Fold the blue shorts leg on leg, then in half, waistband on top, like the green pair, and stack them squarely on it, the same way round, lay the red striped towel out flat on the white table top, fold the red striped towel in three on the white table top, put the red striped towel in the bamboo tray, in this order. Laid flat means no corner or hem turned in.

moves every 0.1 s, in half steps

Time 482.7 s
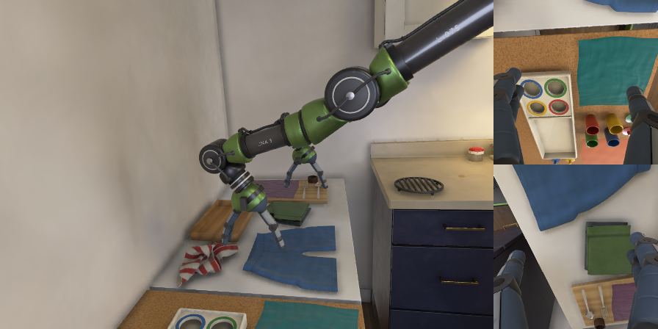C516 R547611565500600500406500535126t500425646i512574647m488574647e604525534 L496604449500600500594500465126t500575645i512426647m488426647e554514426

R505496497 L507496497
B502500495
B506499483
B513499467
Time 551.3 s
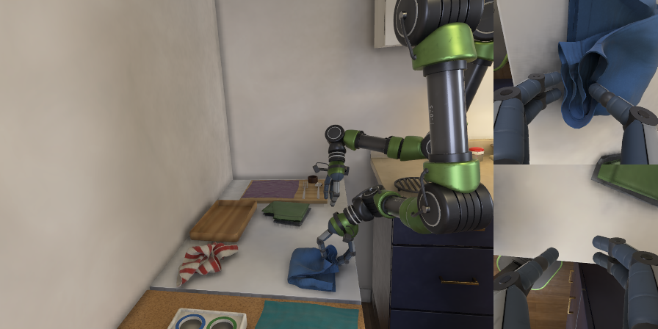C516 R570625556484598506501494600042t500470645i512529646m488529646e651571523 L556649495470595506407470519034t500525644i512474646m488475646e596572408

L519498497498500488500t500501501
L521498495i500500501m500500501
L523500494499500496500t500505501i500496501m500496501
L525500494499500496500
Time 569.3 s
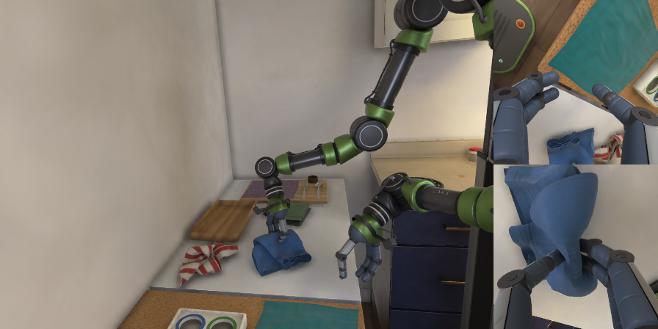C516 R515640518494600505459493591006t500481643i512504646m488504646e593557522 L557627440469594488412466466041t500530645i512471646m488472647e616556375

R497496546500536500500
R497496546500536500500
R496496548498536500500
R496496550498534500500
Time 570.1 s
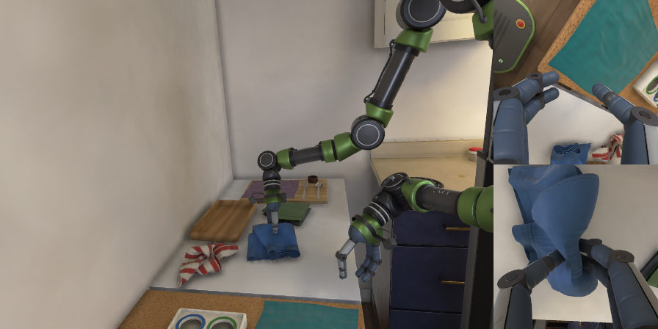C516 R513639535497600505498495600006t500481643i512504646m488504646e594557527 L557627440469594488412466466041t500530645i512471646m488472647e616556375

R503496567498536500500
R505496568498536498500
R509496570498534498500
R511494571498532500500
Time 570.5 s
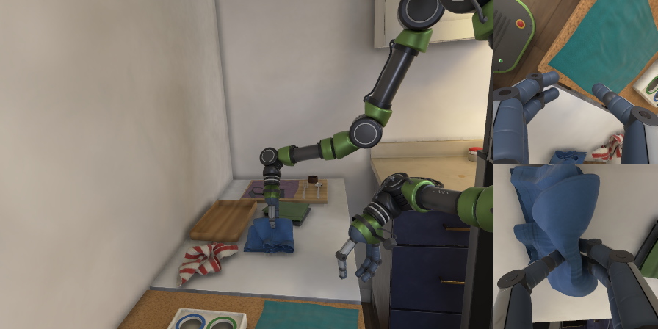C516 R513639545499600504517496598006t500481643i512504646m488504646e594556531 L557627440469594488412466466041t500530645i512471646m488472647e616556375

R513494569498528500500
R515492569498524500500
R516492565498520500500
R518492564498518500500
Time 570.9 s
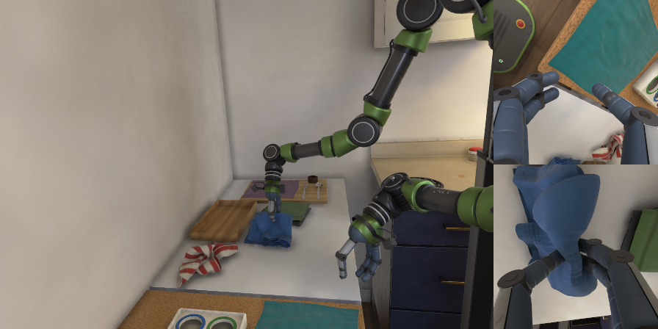C516 R515638556500600503530498595006t500481643i512504646m488504646e594556534 L557627440469594488412466466041t500530645i512471646m488472647e616556375

R517492557498514500500
R516492553498512500500
R515492547498512500500
R514494541498510500500
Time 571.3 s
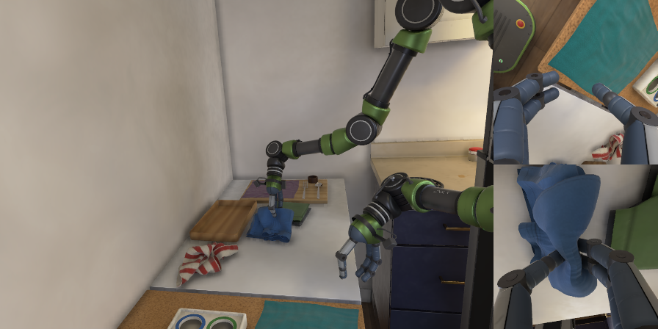C516 R517637565500600501537499593006t500481643i512504646m488504646e594555537 L557627440469594488412466466041t500530645i512471646m488472647e616556375

R513494532498508500500
R510494526498506500500
R508496515
hold
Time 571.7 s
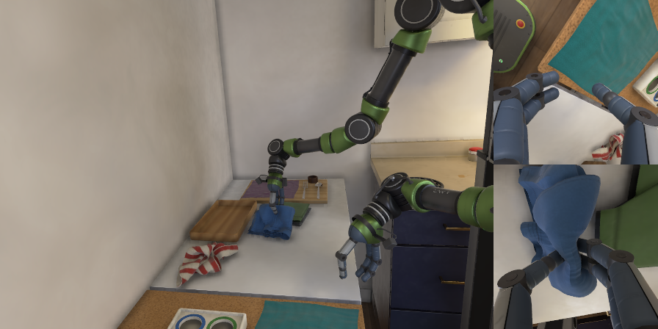C516 R519637569500600500540500592006t500481643i512504646m488504646e594555539 L557627440469594488412466466041t500530645i512471646m488472647e616556375

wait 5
R500498498
hold
hold
R502496498 L502498498
Re505510497 Le500506498
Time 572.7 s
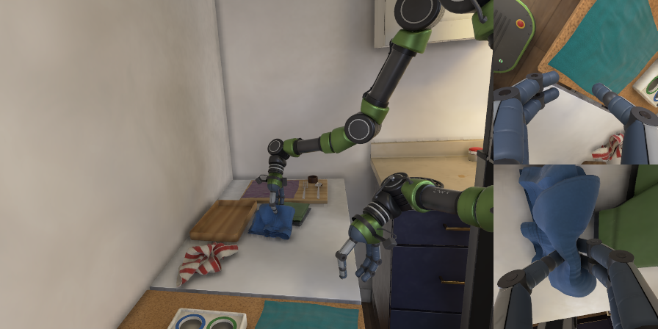C516 R519636570500600500540500591006t500481643i512504646m488504646e594555540 L557627440469594488412466466041t500530645i512471646m488472647e616556375

R502496498e507522495 Le503516496
R502496498e509534493 L502498500e503528494
Re509544493 Le503536492
Re509552493 Le504542490
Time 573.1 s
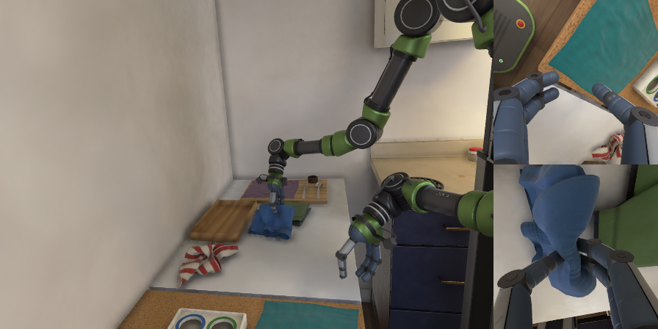C516 R519636570500600500541500591006t500481643i512504646m488504646e596559539 L557627440469594488412466466041t500530645i512471646m488472647e617559374

Re509554493 Le504546490
R502498498e509554495 Le503546492
Re507550495 Le503542492
Re505542497 L502500498e503536494
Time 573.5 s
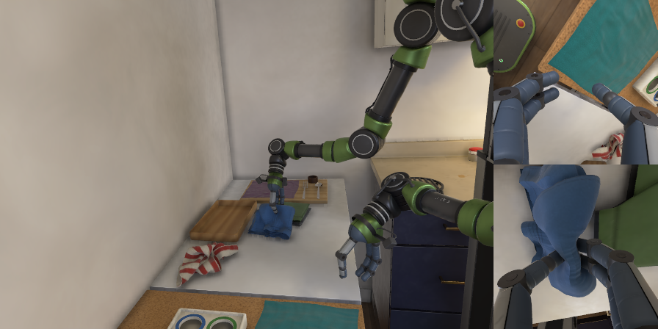C516 R519636570500600500540500591006t500481643i512504646m488504646e597567538 L557627440469594488412466466041t500530645i512471646m488472647e617566373

R502500500 Le503528496
hold
hold
R502498498
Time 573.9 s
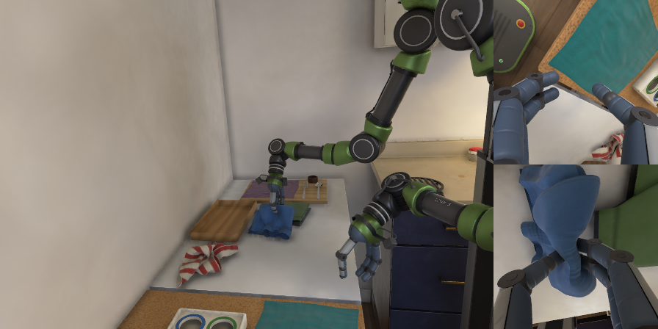C516 R519636570500600500540500591006t500481643i512504646m488504646e597571538 L557627440469594488412466466041t500530645i512471646m488472647e617570372

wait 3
R502496502
R505492509
R508488515
R511484522
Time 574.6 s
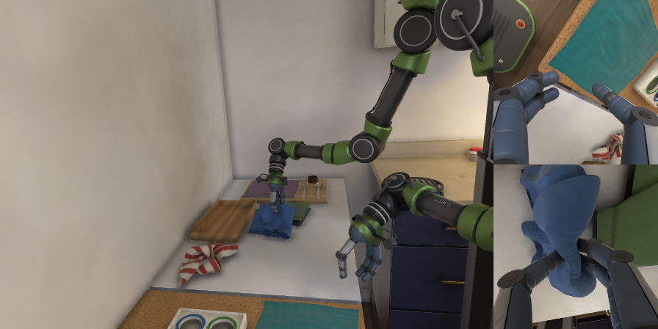C516 R520636571500600500540500591006t500481643i512504646m488504646e597571538 L557627440469594488412466466041t500530645i512471646m488472647e617570372

R513482531
R516482537500500502500
R520486542
R521492546
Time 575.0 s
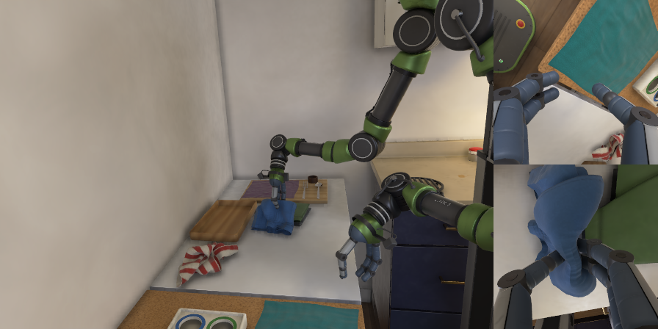C516 R522633576500600500540500592006t500481643i512504646m488504646e598571540 L557627440469594488412466466041t500530645i512471646m488472647e617570372

R523496548
R522498550
R522500550
R522500550
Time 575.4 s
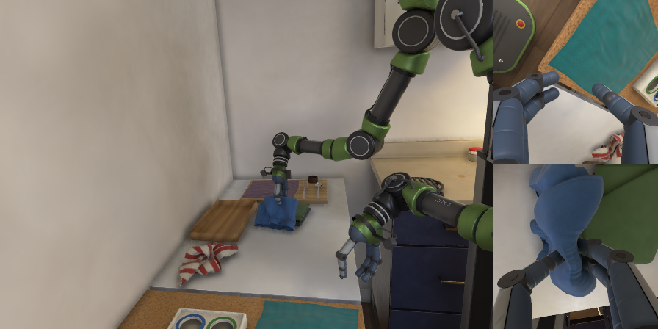C516 R525633584500600500540500592006t500481643i512504646m488504646e597570543 L557627440469594488412466466041t500530645i512471646m488472647e617570372

R522500550
R525500549
R523504548
R523508548
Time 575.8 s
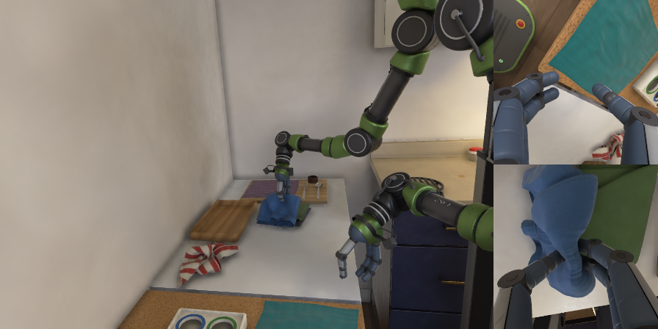C516 R528634591500600500540500592006t500481643i512504646m488504646e597568547 L557627440469594488412466466041t500530645i512471646m488472647e617570372

R521514548
R521522546
R519524544
R520528542
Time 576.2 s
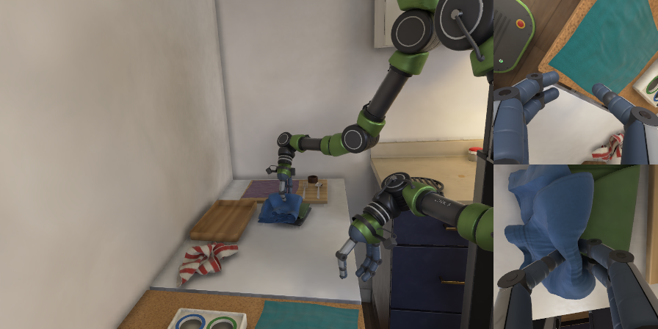C516 R531637599500600500540500592006t500481643i512504646m488504646e596566552 L557627440469594488412466466041t500530645i512471646m488472647e617570372

R518530539498500502500
R517530535496500501500
R515530531493500503500
R512526524
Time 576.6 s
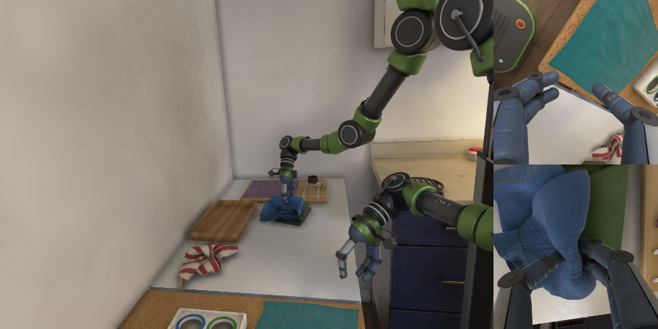C516 R533641604499600498540502592006t500481643i512504646m488504646e594562558 L557627440469594488412466466041t500530645i512471646m488472647e617570372

R511522518496502501500
R508516511498502502500
R505510507
hold
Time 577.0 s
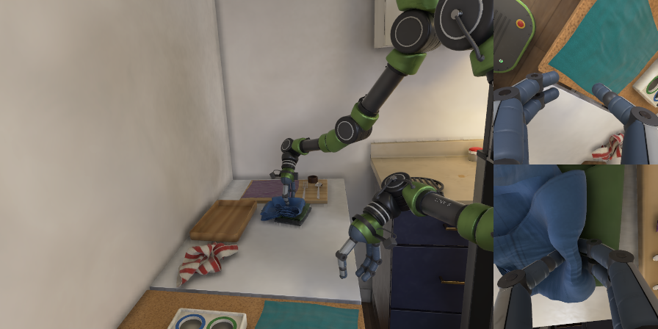C516 R534645607498600496540505591006t500481643i512504646m488504646e593560562 L557627440469594488412466466041t500530645i512471646m488472647e617570372

hold
R502500500500500500500
hold
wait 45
R504500503
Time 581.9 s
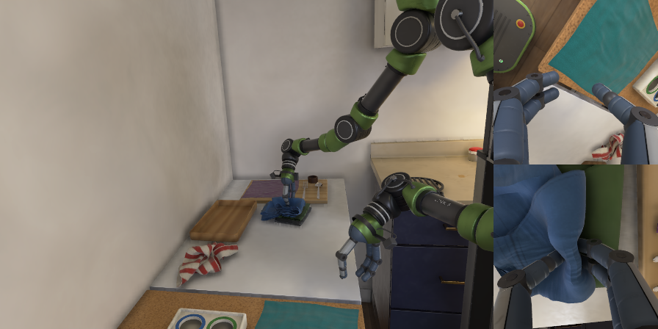C516 R534645607498600495540505591006t500481643i512504646m488504646e592559562 L557627440469594488412466466041t500530645i512471646m488472647e617570372

R503502505500502500500
R505506509
R504506511
R504508513500502500500
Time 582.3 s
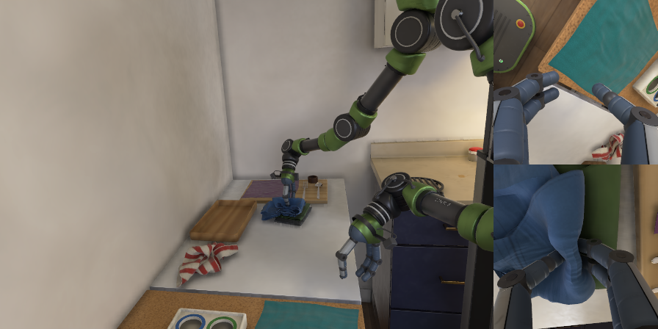C516 R535646609498600495541505591006t500481643i512504646m488504646e592558564 L557627440469594488412466466041t500530645i512471646m488472647e617570372

R504506511
hold
R503502505500502500500
hold
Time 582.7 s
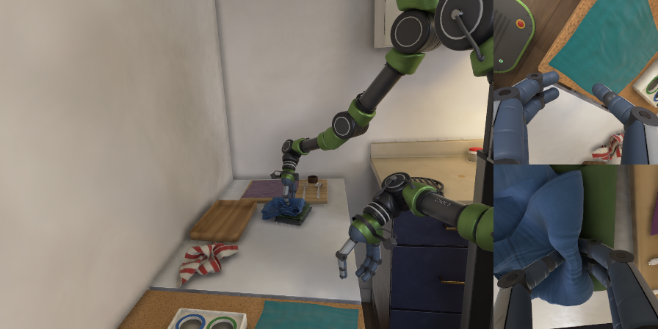C516 R535647610498600495542506591006t500481643i512504646m488504646e591556566 L557627440469594488412466466041t500530645i512471646m488472647e617570372

hold
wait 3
R502500500t500519492i500487492m500487492
R504500503t500502499i500508499m500508499
R503500505t500487503i500526501m500524501
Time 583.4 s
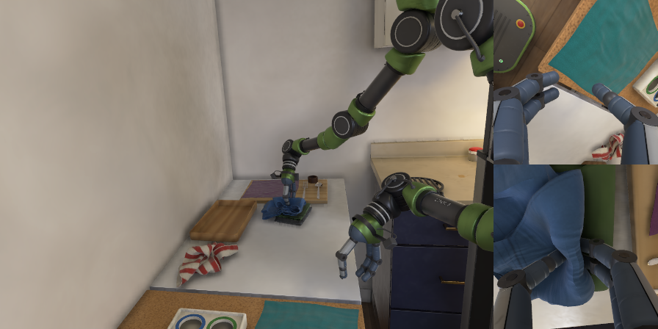C516 R535647610498600495542506591011t500481642i512509646m488509645e591556566 L557627440469594488412466466041t500530645i512471646m488472647e617570372

R505500505t500483503i500529501m500527501
Rt500482503i500525500m500526500
R504498503t500487501i500512500m500513500
R504498503t500491501i500503500m500504500
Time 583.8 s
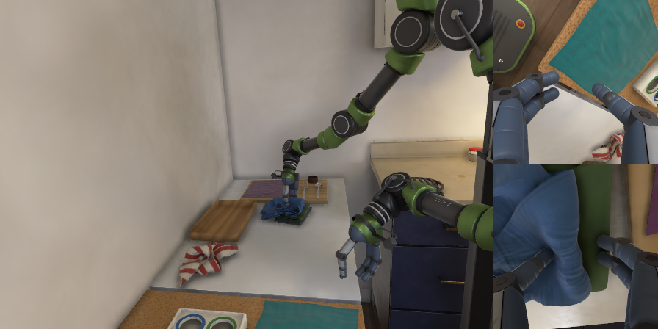C516 R536647611498600495542506591056t500462646i512535647m488535646e591555567 L557627440469594488412466466041t500530645i512471646m488472647e617570372

R503496505
R503496505
R503496505t500500499
R504498503t500501499
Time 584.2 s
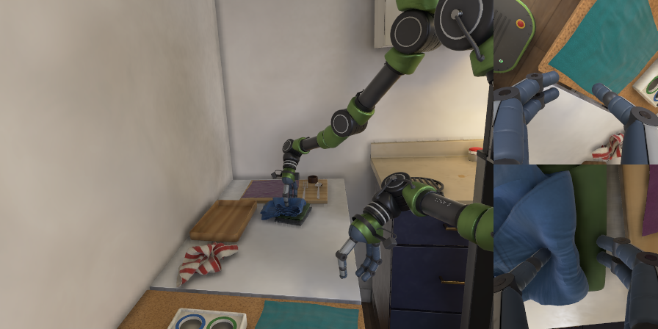C516 R536647612498600495542506591058t500459646i512534647m488534646e591555568 L557627440469594488412466466041t500530645i512471646m488472647e617570372

R504498503t500503500
R506498503t500503500
R505498505t500504500
Rt500504500
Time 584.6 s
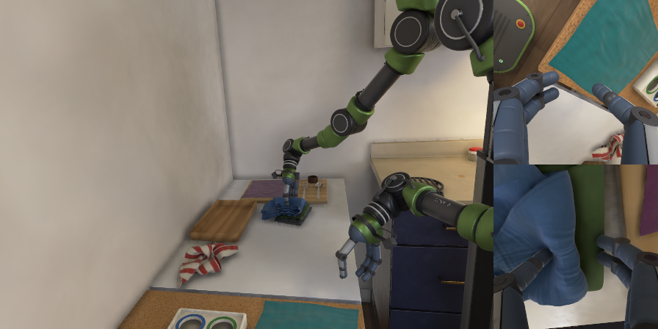C516 R536647613498600495542506591055t500462646i512534647m488534646e591554569 L557627440469594488412466466041t500530645i512471646m488472647e617570372

Rt500504500
R502498500t500504500
hold
Rt500503500
Rt500503500
hold
Rt500503499
R502494498
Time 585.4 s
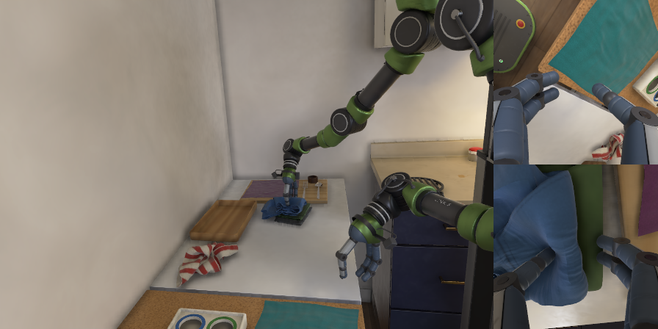C516 R536647613498600495542506591051t500466645i512534647m488534646e590554569 L557627440469594488412466466041t500530645i512471646m488472647e617570372

R502488498
R502478498t500501500
R502468498
R502458498
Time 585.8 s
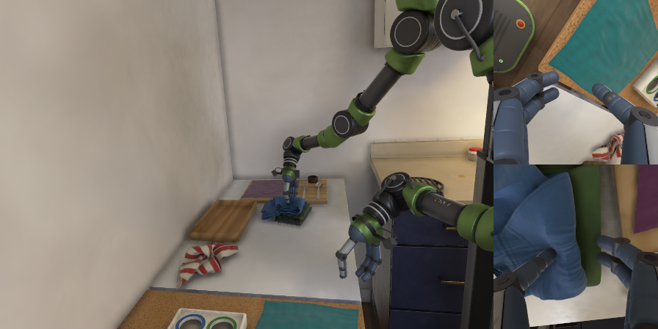C516 R537644614498600495542506591050t500467645i512534647m488534646e592556568 L557627440469594488412466466041t500530645i512471646m488472647e617570372

R502454498t500499500
R503452496t500498500
R502454490502500498500
R501456484504500499500
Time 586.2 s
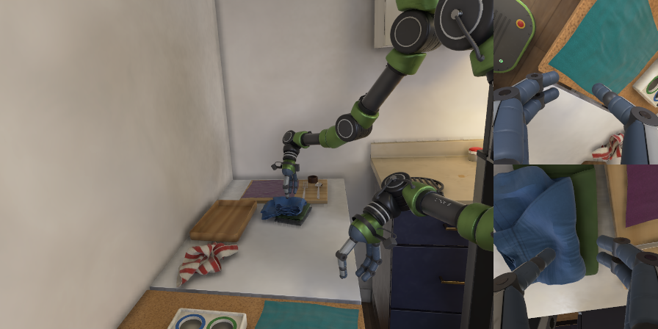C516 R537637614498600495542505591052t500465645i512534647m488534646e594559564 L557627440469594488412466466041t500530645i512471646m488472647e617570372

R498460473505500497500
R497462467504500499500
R497466459504500499500
R497470457504500499500
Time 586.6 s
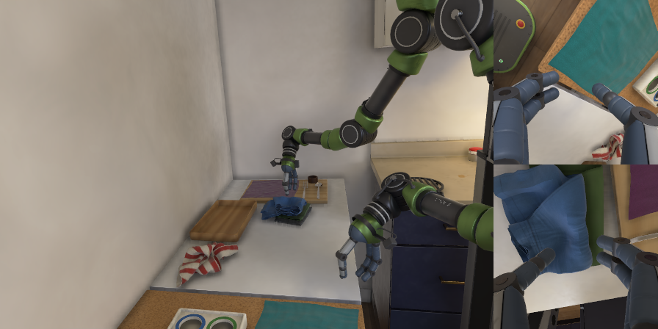C516 R536632609499600498542502591052t500465645i512534647m488534646e596563559 L557627440469594488412466466041t500530645i512471646m488472647e617570372

R497476459504500499500
R497482467
hold
hold
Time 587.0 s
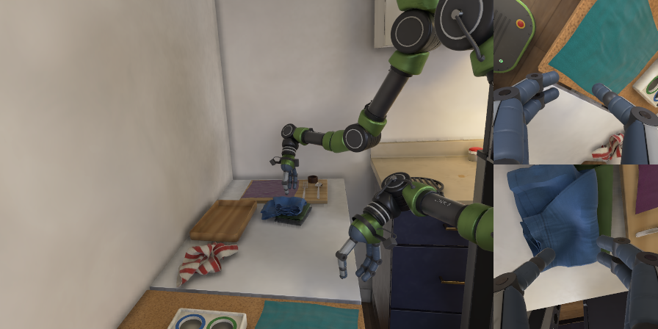C516 R535629604499600500542500591052t500465645i512534647m488534646e598566554 L557627440469594488412466466041t500530645i512471646m488472647e617570372

hold
hold
R501498496500504500500t500497500i500502500m500503500
R501498492500510500500i500503500
R500498488500518500500
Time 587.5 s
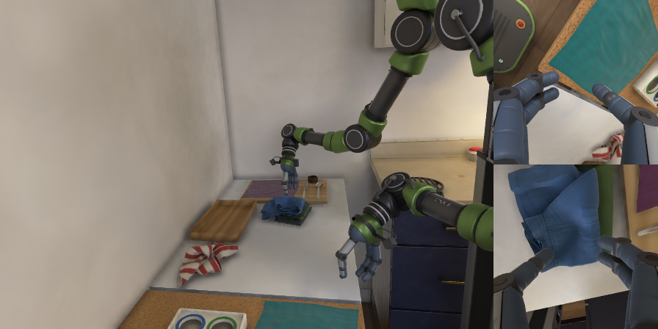C516 R535629603500600500545501590056t500463645i512536647m488536646e598566553 L557627440469594488412466466041t500530645i512471646m488472647e617570372

R499498484500524500500
R497500479500532500500
R496500477500540500500
R496500475500546500500
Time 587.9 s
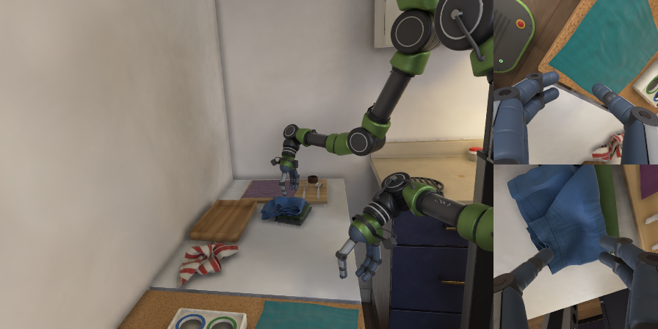C516 R535629601500600500559500580057t500462645i512537647m488537646e600569550 L557627440469594488412466466041t500530645i512471646m488472647e617570372

R496500475500548500500
R496500475502550500500
R496500475502550500500
R496502475500552500500
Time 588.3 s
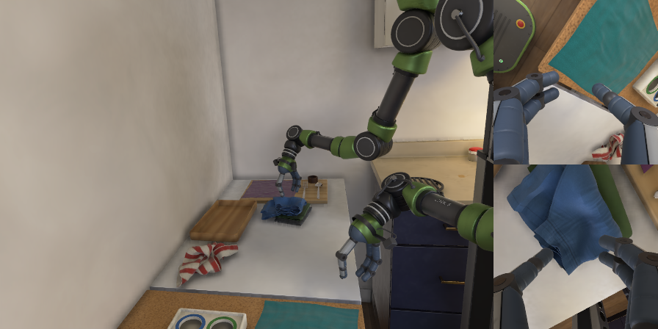C516 R534629597500600500578500562057t500462645i512537647m488537646e604572544 L557627440469594488412466466041t500530645i512471646m488472647e617570372

R498502477500552502500
R497502479500552502500
R499502480500550502500
R499502482500550500500
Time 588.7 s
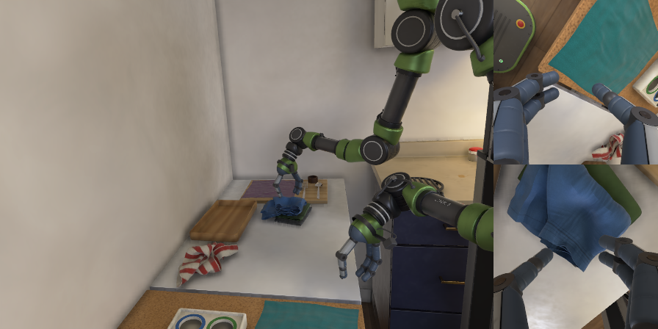C516 R533630594500600500591500541057t500462645i512537647m488537646e608574538 L557627440469594488412466466041t500530645i512471646m488472647e617570372

R499504484500550500500
R499506484500552500500
R498506486502552500500
R500508486502550500500
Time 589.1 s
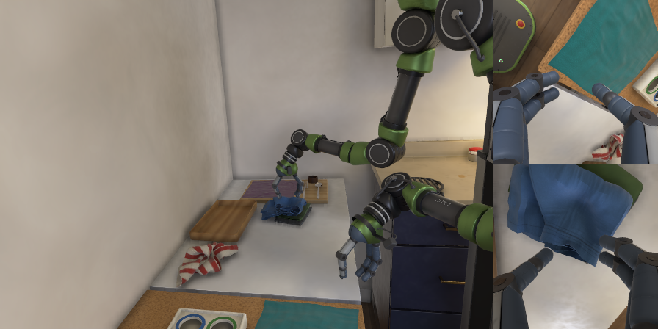C516 R533631592500600500599500511057t500462645i512537647m488537646e611576533 L557627440469594488412466466041t500530645i512471646m488472647e617570372

R502510488502550500500
R502514488500548500500
R502516490500548502500
R501516492500542502500
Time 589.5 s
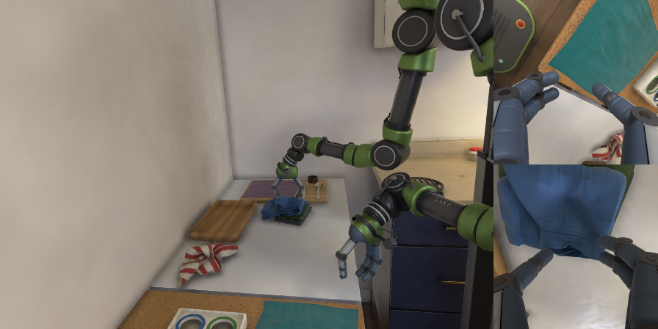C516 R533633590500600500599500485057t500462645i512537647m488537646e614576530 L557627440469594488412466466041t500530645i512471646m488472647e617570372

R501516492502538500500
R503512494502530500500
R503508496502522500500
R503504496
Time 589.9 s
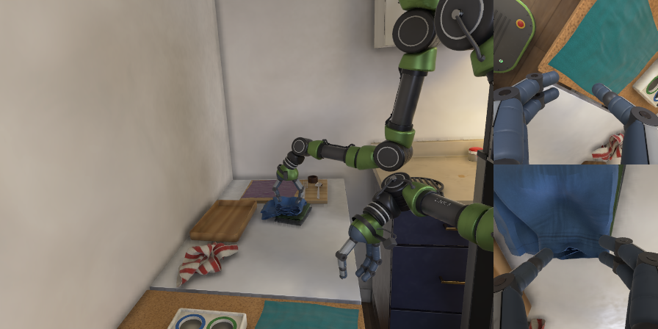C516 R533635589500600500595500470057t500462645i512537647m488537646e615577528 L557627440469594488412466466041t500530645i512471646m488472647e617570372

R503502496500506500500
R502500498
hold
hold
R502502498
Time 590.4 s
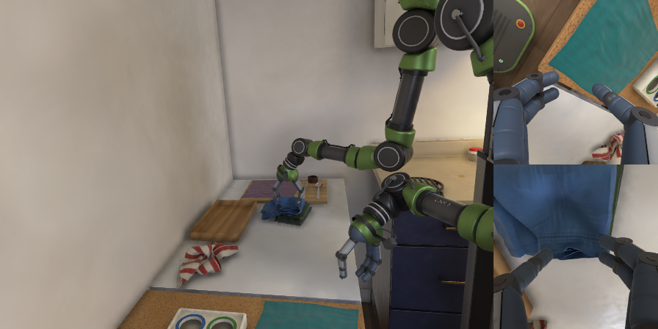C516 R533635589500600500595500468057t500462645i512537647m488537646e615577527 L557627440469594488412466466041t500530645i512471646m488472647e617570372

R500506498
R501512496
R501518494
R501520494
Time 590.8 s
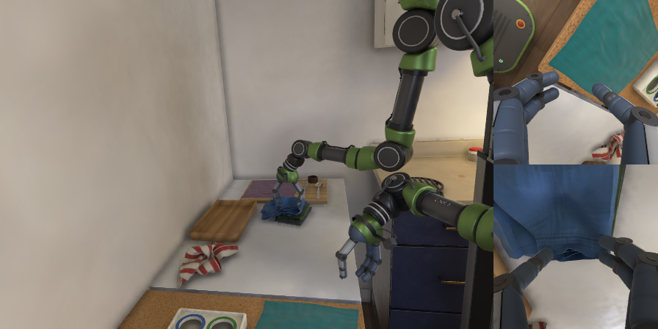C516 R533637589500600500595500468057t500462645i512537647m488537646e615577527 L557627440469594488412466466041t500530645i512471646m488472647e617570372

R501522494
R501522494
R501524494
R501524494
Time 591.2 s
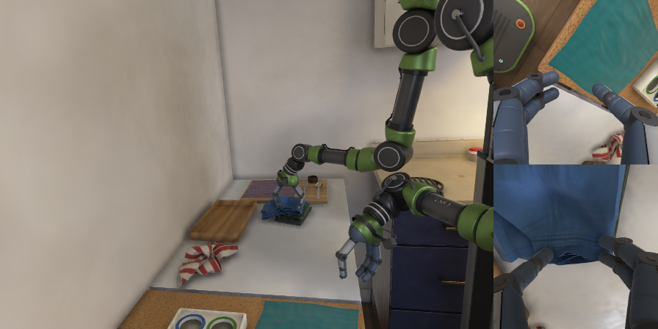C516 R533641588500600500595500468057t500462645i512537647m488537646e615577527 L557627440469594488412466466041t500530645i512471646m488472647e617570372

R499522494
R499518496
R501514496
hold
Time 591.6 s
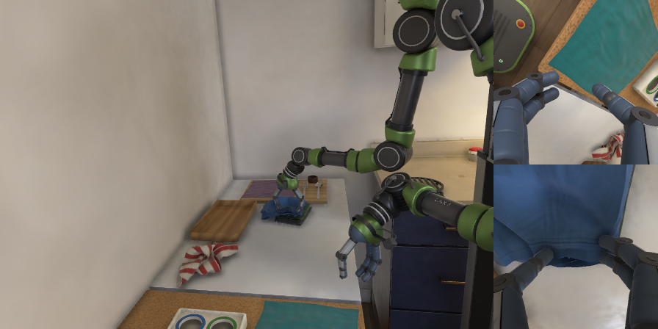C516 R532644587500600500595500468057t500462645i512537647m488537646e615577527 L557627440469594488412466466041t500530645i512471646m488472647e617570372

hold
R502502498
Rt500499501
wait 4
R500502498
R500506498
